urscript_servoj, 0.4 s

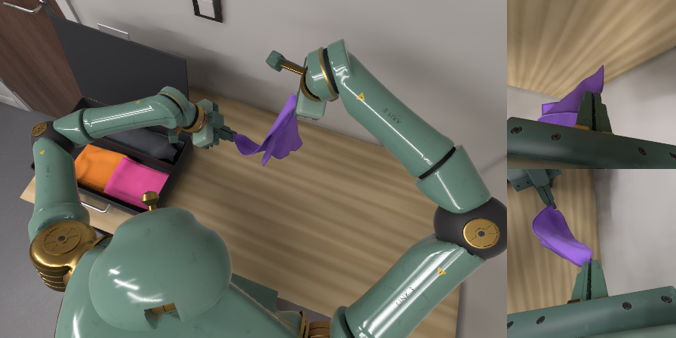R joints 136 24 -101 90 -96 89 -61, 524 -50 1253, 39 22 -90, 90 14 42, 3. L joints 75 50 -65 118 99 -75 18, 490 105 1043, 32 -57 -76, 91 41 8, 2. Torso joints 330. Base. Camera 76 -100 1838, 39 13 -91, 36 -93 2
servoj([2.3775, 0.4207, -1.7549, 1.5713, -1.6784, 1.5538, -1.0666]) # right
rq_move(249) # right
servoj([1.3149, 0.8679, -1.1308, 2.0645, 1.7341, -1.3016, 0.3151]) # left
rq_move(250) # left
set_torso([0.330])
set_base([0.000, 0.000, 0.0000])

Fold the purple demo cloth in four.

servoj([2.3569, 0.4868, -1.7698, 1.5905, -1.6506, 1.5825, -1.0932]) # right
rq_move(255) # right
servoj([1.4895, 0.8002, -1.1929, 1.9532, 1.9600, -1.5444, 0.3120]) # left
rq_move(255) # left
set_base([0.000, 0.000, -0.0001])
